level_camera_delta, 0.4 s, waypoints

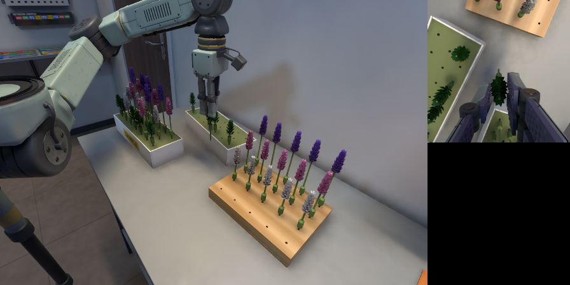R -2 248 529, 0 100 -1, -50 0 -87, 20. Base. Camera 461, 1 56 83, 100 -2 0

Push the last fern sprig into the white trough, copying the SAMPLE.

R460508644501517500496
